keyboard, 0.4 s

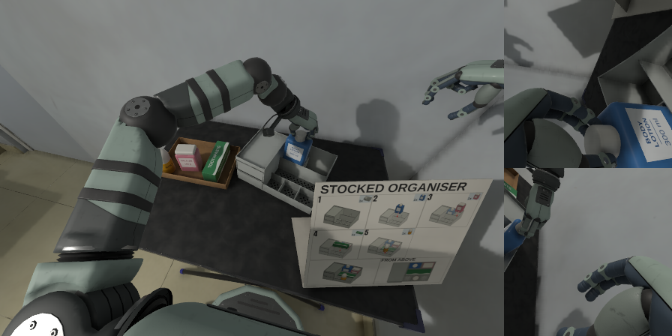R 395 232 347, -2 97 25, -61 -21 76, 40, tips 12 13 105, 20 66 106, 6 65 105, -8 34 55. L 155 407 457, 8 93 35, -98 2 18, 26, tips 13 -19 105, 20 -57 106, 6 -57 105, -8 -36 47. Base. Head 13 51. Camera 1322, 0 78 62, 100 0 0

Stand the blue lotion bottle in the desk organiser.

L> f36 x15
